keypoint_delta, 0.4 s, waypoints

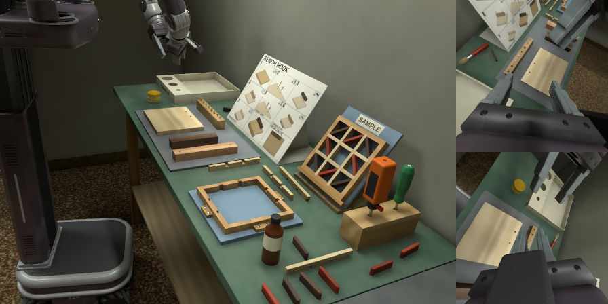R -160 384 1501, -6 75 66, 39 -59 71, 23. L -205 394 1615, 46 74 -49, -72 -1 -69, 75. Base. Camera 637, 3 45 89, 100 -6 0

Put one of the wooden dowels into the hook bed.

R510512520509508488493507494 L500500500 B500500500
